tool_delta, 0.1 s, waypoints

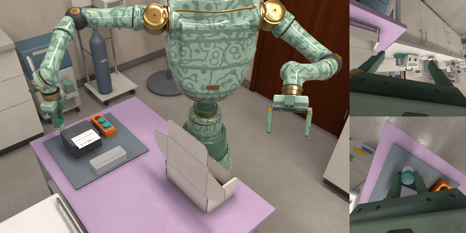R -473 810 988, -1 100 0, 13 0 99, 31. L 374 707 805, -18 62 -76, 90 -21 -39, 110. Base. Camera 911, 0 62 78, 100 1 0

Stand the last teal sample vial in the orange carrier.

R464537487500500513495 L500500499500501499500 B500500500
